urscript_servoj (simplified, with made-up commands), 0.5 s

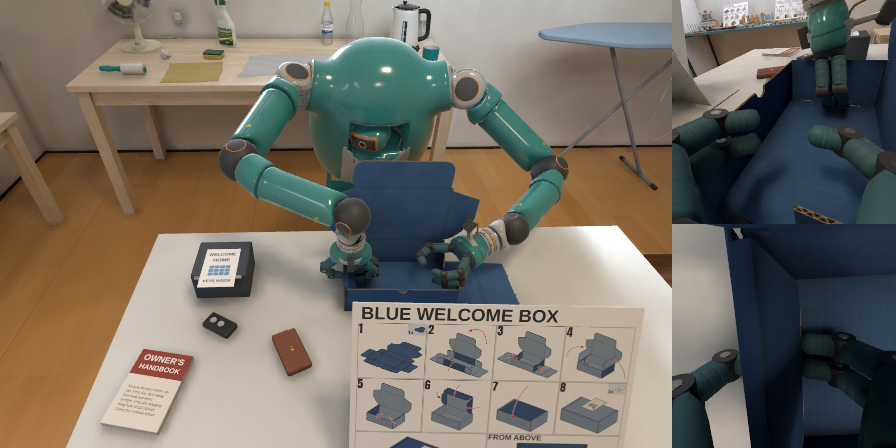R joints 103 46 -69 82 94 -94 -30, 525 -97 9, -23 2 -97, 4 100 2, 25, tips 0 -22 129, 12 21 131, -12 20 131. L joints 55 58 -32 103 -59 28 -163, 566 68 71, 37 -91 -19, -93 -34 -16, 37, tips 0 28 130, 12 -26 130, -12 -27 131. Torso joints 343. Base. Camera 1193 -158 734, -77 3 -64, 3 100 1
right: servoj([1.7927, 0.8060, -1.2010, 1.4360, 1.6416, -1.6390, -0.5153])
right: rq_move(204)
right: set_thumb([0.000, -0.022, 0.129])
right: set_index([0.012, 0.021, 0.131])
right: set_middle([-0.012, 0.020, 0.131])
left: servoj([0.9557, 1.0071, -0.5586, 1.7953, -1.0278, 0.4848, -2.8489])
left: rq_move(180)
left: set_thumb([0.000, 0.028, 0.130])
left: set_index([0.012, -0.026, 0.130])
left: set_middle([-0.012, -0.027, 0.131])
set_torso([0.343])
set_base([0.000, 0.000, 0.0000])

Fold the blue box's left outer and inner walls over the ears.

right: servoj([1.7974, 0.7992, -1.2090, 1.4295, 1.6286, -1.6428, -0.5205])
right: rq_move(214)
right: set_thumb([0.000, -0.020, 0.129])
right: set_index([0.012, 0.016, 0.131])
left: servoj([0.9281, 0.9736, -0.5342, 1.7773, -1.0086, 0.5013, -2.8977])
left: rq_move(181)
left: set_thumb([0.000, 0.028, 0.129])
left: set_index([0.012, -0.026, 0.131])
left: set_middle([-0.012, -0.026, 0.130])
set_base([0.000, 0.000, -0.0001])
